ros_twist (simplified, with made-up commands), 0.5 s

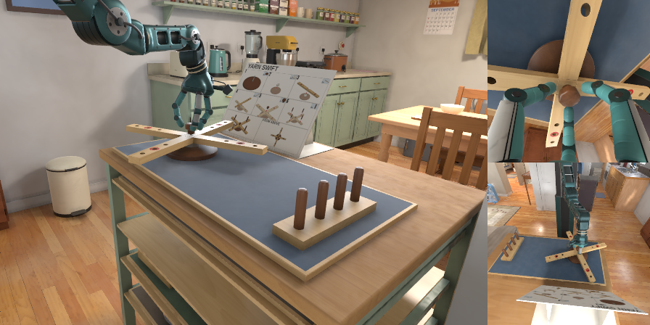R 558 181 100, -22 -3 -97, -97 -13 23, 47, tips 0 -32 153, 28 16 153, -27 16 152. Base. Camera 59 -661 332, 61 72 -34, 77 -63 4

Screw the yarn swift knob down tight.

twist: {linear: {x: 0.001, y: 0.000, z: 0.000}, angular: {x: 0.00, y: 0.00, z: -0.02}}
gripper: {position: 0.019}
thumb: {thumb_x: 0.000, thumb_y: 0.022, thumb_z: 0.000}
index: {index_x: -0.017, index_y: -0.011, index_z: 0.000}
middle: {middle_x: 0.014, middle_y: -0.008, middle_z: 0.000}
cmd_vel: {linear: {x: 0.000, y: 0.000}, angular: {z: 0.000}}
